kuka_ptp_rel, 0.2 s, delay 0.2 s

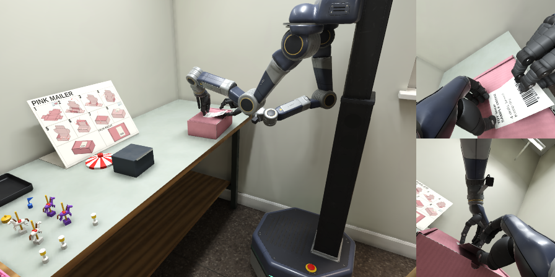R joints -12 -7 -35 80 -123 -51 123, 467 17 894, 89 8 -44, 44 0 90, 21, tips 15 29 125, 24 64 125, 7 64 125, -10 40 66, -21 39 59. L joints -13 42 9 59 28 -86 -67, 570 28 875, 0 0 -100, -27 96 0, 37, tips 16 -21 124, 21 -73 125, 4 -72 125, -12 -73 122, -27 -76 109. Torso joints 622. Base. Camera -130 1199 1324, 46 -79 -41, -87 -50 -2

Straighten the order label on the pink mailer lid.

R: PTP_REL {A1 -0.07, A2 -0.16, A3 -0.04, A4 0.06, A5 -0.05, A6 -0.14, A7 -0.01}
R: GRIP(19.5)
R: SET_thumb({thumb_x 0.1, thumb_y 0.9, thumb_z -0.4})
L: GRIP(37.4)
